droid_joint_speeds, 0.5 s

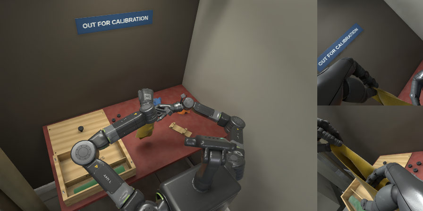R joints 72 52 -66 96 139 -42 20, 477 -72 1149, -41 87 -26, 90 43 0, 28, tips 15 25 125, 24 68 126, 6 69 125, -10 40 66, -21 39 59. L joints 110 26 -79 109 46 -70 62, 517 -29 1277, 58 -14 -81, -71 41 -58, 0, tips 14 -38 126, 24 -47 125, 8 -50 126, -10 -43 56, -22 -41 51. Torso joints 325. Base. Camera -194 369 2026, 60 -40 -69, -49 -87 9

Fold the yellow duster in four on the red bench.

[0.00, 0.00, 0.00, 0.00, 0.00, 0.00, 0.00, 0.70, 0.000, 0.000, 0.000, 0.000, 0.000, 0.000, 0.000, 0.000, 0.000, 0.000, 0.000, 0.000, 0.000, 0.000, 0.000, 0.00, 0.00, 0.00, 0.00, 0.00, 0.00, 0.00, 1.00, 0.000, 0.000, 0.000, 0.000, 0.000, 0.000, 0.000, 0.000, 0.000, 0.000, 0.000, 0.000, 0.000, 0.000, 0.000, 0.000, 0.000, 0.000, 0.000]
